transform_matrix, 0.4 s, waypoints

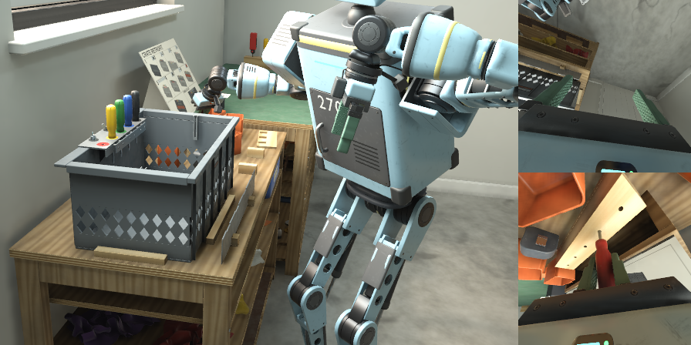R 72 -790 126, 5 -54 -84, 99 10 0, 25. L 367 249 383, 16 -13 -98, 62 78 0, 110. Base. Camera 1143 991 703, -57 -74 -36, -80 60 5
right matrix: -0.086 0.995 0.055 0.072 0.834 0.102 -0.542 -0.790 -0.545 -0.001 -0.838 0.126; gripper: 0.025
left matrix: -0.765 0.623 0.162 0.367 0.610 0.782 -0.127 0.249 -0.206 0.001 -0.979 0.383; gripper: 0.110
base: 0.000 0.000 0.000

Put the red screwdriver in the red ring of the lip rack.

right matrix: -0.086 0.995 0.055 0.072 0.834 0.102 -0.542 -0.790 -0.545 0.000 -0.838 0.148; gripper: 0.012
